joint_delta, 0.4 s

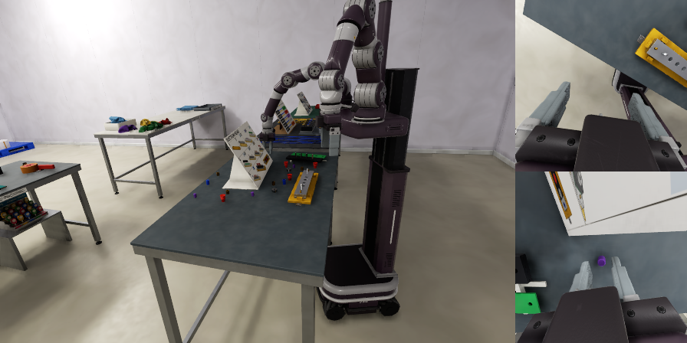R joints 28 53 39 59 16 31 -112, 467 -368 48, 5 13 -99, 94 -33 0, 33. L joints 45 19 4 124 0 34 -45, 290 419 289, 0 0 -100, 0 -100 0, 94. Torso joints 862. Base. Camera 550 1304 569, 0 -93 -36, -100 3 -7

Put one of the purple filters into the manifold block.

R500541496473505490495500 L500500500500500500499500 B500500500
